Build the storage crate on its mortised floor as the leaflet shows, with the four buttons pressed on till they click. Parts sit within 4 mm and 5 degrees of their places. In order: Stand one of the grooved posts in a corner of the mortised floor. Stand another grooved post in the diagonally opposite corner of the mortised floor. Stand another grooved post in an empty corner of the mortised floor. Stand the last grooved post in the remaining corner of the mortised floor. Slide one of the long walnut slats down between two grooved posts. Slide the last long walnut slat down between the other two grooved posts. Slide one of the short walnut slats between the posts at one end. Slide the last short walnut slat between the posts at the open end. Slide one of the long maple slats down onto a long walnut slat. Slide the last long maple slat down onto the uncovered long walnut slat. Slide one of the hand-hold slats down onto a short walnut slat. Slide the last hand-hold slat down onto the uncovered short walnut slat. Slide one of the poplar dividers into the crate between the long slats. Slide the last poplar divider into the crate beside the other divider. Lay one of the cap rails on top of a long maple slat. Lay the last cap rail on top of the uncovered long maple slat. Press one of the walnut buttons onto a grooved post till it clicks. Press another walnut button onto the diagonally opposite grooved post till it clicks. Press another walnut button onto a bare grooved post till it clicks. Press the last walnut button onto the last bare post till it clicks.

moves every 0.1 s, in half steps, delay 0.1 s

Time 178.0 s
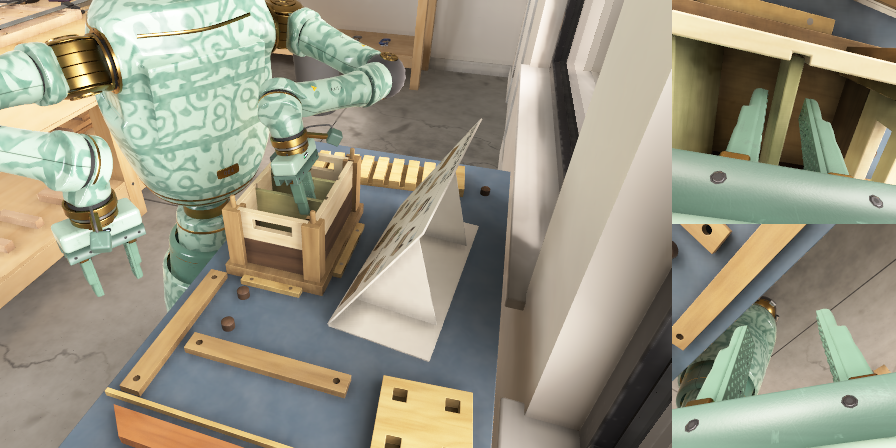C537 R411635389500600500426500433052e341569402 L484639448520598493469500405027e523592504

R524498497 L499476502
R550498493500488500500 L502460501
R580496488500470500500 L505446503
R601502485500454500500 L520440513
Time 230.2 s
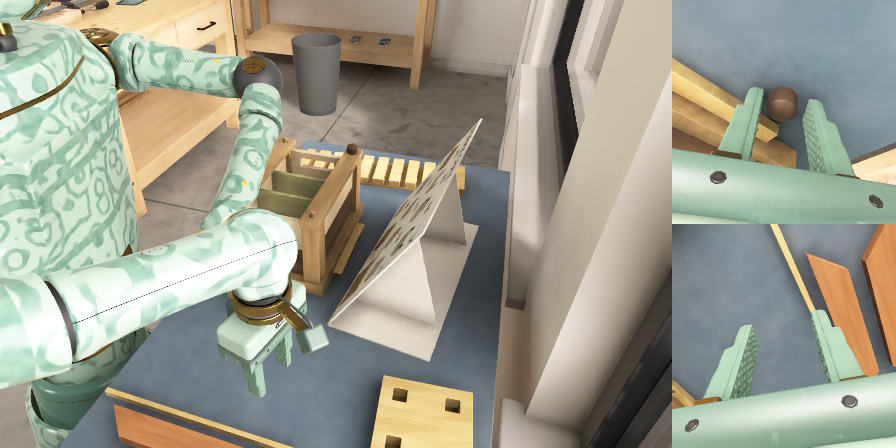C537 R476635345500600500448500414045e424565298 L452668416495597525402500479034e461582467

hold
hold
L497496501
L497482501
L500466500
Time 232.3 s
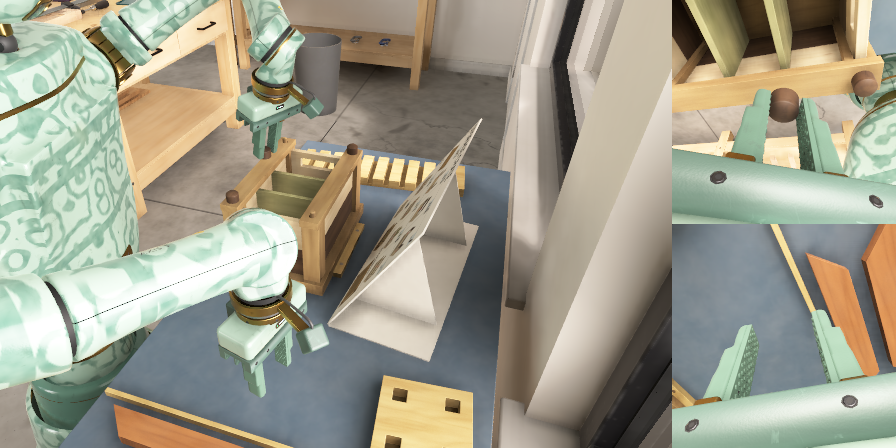C537 R476635345500600500448500414045e424565298 L464608457481597515440500420023e443539515

L510494615502450501500
L512506613502456501500e451534585
L511520610502468501500e455546578
L512532606503482499500e464562569
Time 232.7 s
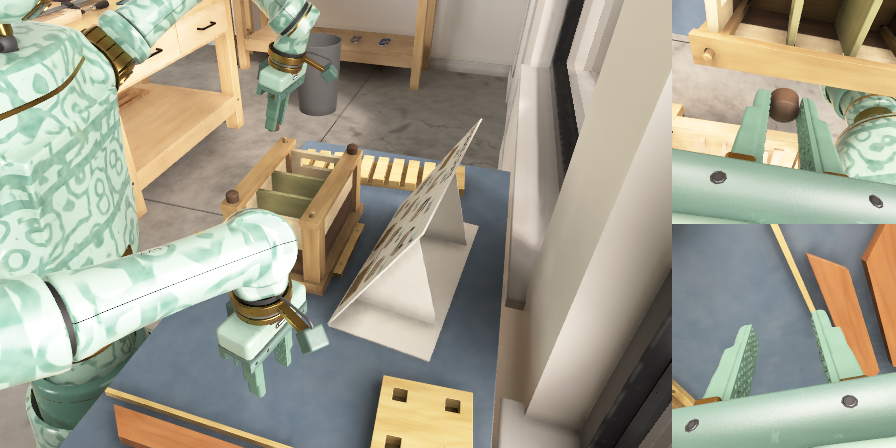C537 R476635345500600500448500414045e424565298 L466607477476597508467499406023e434542529

L510542586503492499500
L508548560
L503542531
L501532510
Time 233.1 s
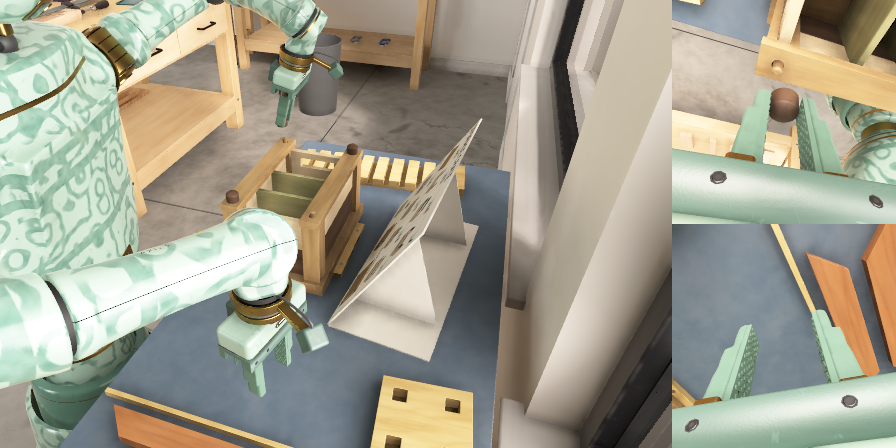C537 R476635346500600500448500414045e424565298 L468615495476597506475500403023e429553540

L499516502
hold
hold
hold
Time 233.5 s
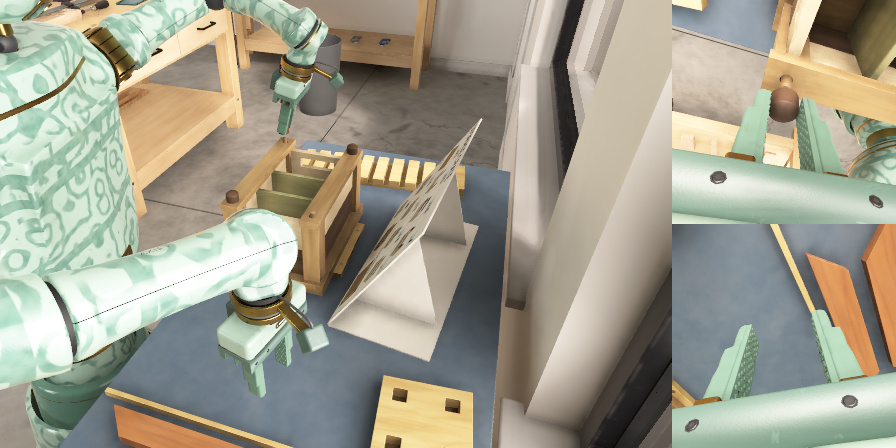C537 R476635345500600500448500414045e424565298 L468619496476597507475501403023e429556540

L500504500
L503508499497498501500
L503510499
L500508500
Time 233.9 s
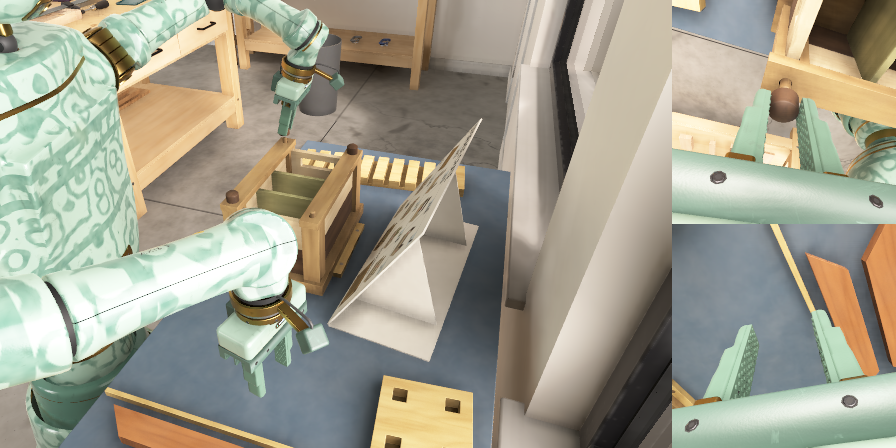C537 R476635345500600500448500414045e424565298 L469621496475597505476499403023e429557541

L498508499
L498510499
L498510499
L500510500
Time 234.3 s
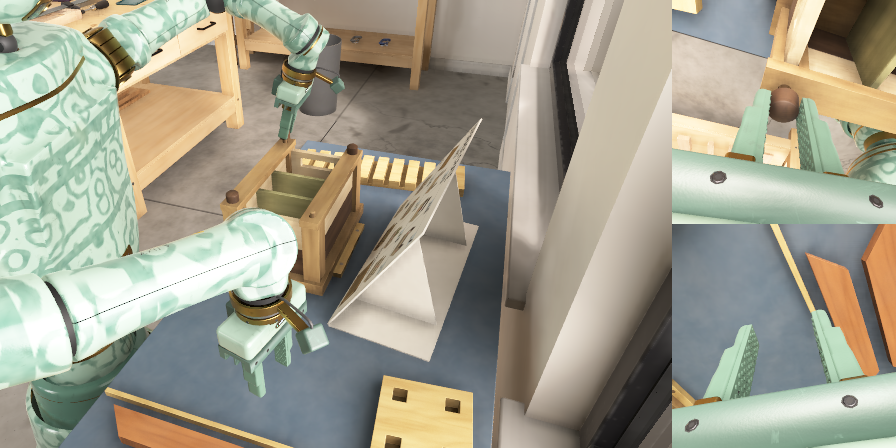C537 R476635345500600500448500414045e424565298 L469622496476597505476499403023e429557541

L500510500
L499514502
L497512501
L498508499
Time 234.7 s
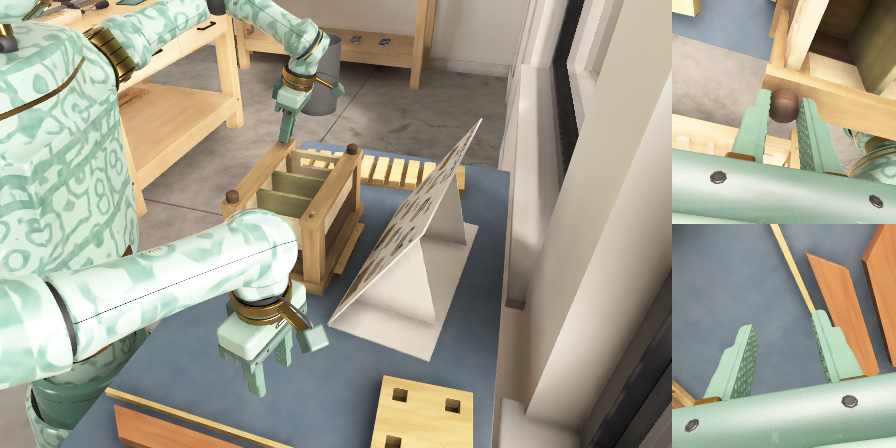C537 R476635345500600500448500414045e424565298 L469625496475597505476499403023e430558541

L498510499
L500512500
L500514500
hold
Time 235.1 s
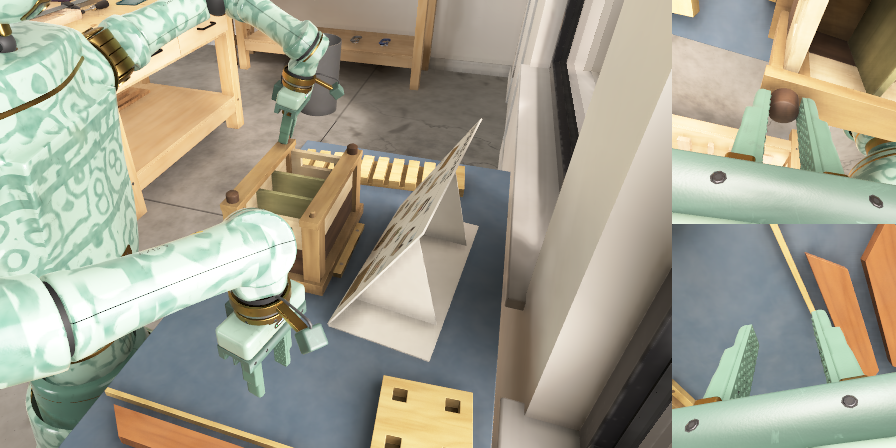C537 R476635345500600500448500414045e424565298 L469625496476597506476499403023e430559541

L500512500
hold
hold
L500500500500500500500
hold
